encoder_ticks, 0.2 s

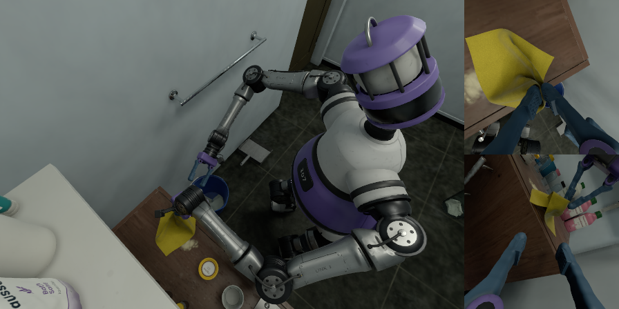R joints 66 39 -102 83 -143 -17 -13, 585 -73 830, 47 85 -23, 70 -20 69, 48. L joints 67 14 -63 71 -130 80 84, 653 68 888, 38 -14 -91, 51 -79 34, 2. Torso joints 210. Camera 468 325 1722, -5 -50 -86, -100 8 0
2800,2495,890,2998,423,1850,1899,48,2807,2211,1332,2857,571,2953,3002,2,210

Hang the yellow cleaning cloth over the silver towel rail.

2860,2423,818,2923,430,1763,1876,45,2807,2211,1332,2859,571,2954,3003,5,210
